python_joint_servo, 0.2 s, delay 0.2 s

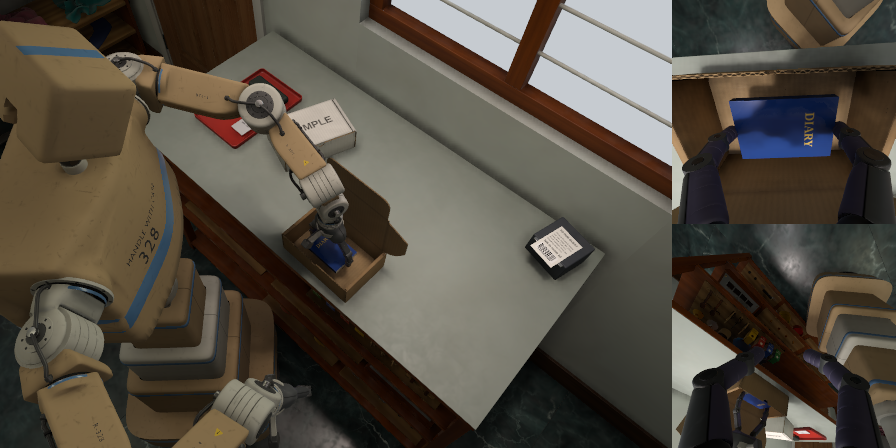R joints 107 63 -121 123 -52 0 -34, 343 -287 147, 14 31 -94, -99 0 -15, 45, tips 0 -31 146, 0 31 146. L joints 89 -8 -121 54 -65 14 110, 455 92 66, 3 4 -100, -69 72 1, 109, tips 0 64 147, 0 -61 147. Torso joints 574. Base. Camera 414 -541 1227, 4 52 -85, 100 -4 2
right.servo_j([1.870, 1.092, -2.117, 2.152, -0.912, 0.003, -0.585])
right.gripper.move(0.045)
right.move_thumb(0.000, -0.031, 0.146)
right.move_index(0.000, 0.031, 0.146)
left.servo_j([1.558, -0.135, -2.114, 0.948, -1.126, 0.241, 1.912])
left.gripper.move(0.109)
left.move_thumb(0.000, 0.064, 0.147)
left.move_index(0.000, -0.061, 0.147)
torso.move(0.574)
base.move(0.000, 0.000, 0.000)

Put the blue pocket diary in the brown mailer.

left.servo_j([1.450, -0.186, -2.173, 0.804, -1.063, 0.239, 1.864])
left.gripper.move(0.094)
left.move_thumb(0.000, 0.044, 0.149)
left.move_index(0.000, -0.032, 0.149)
